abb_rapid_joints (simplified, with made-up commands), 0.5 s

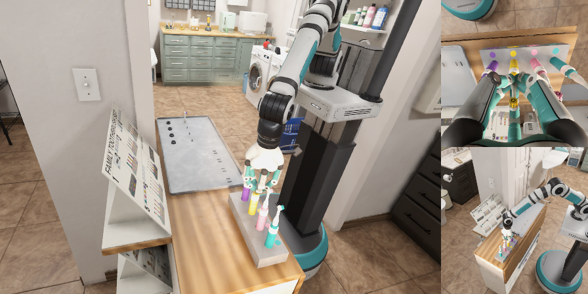R joints -38 47 83 0 50 11, 551 384 153, 0 0 -100, 89 46 0, 8, tips 0 -12 147, 11 -4 147, 6 9 147, -8 10 146, -12 -4 147. Torso joints 814. Base. Camera 902 851 632, -35 -77 -53, -93 37 9
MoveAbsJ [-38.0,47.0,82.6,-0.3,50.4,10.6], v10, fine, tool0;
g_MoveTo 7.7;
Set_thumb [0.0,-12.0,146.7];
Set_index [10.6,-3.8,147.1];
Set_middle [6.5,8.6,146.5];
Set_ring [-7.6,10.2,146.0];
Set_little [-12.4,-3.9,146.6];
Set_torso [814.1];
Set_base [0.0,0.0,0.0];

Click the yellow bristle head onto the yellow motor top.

MoveAbsJ [-38.0,48.5,82.3,-0.3,49.3,10.6], v30, fine, tool0;
g_MoveTo 0.0;
Set_thumb [0.0,-3.6,142.5];
Set_index [-2.3,-0.2,139.8];
Set_middle [-0.4,-2.3,139.2];
Set_ring [-0.9,0.8,139.6];
Set_little [1.0,-0.2,139.1];
Set_base [-0.2,-0.2,0.0];
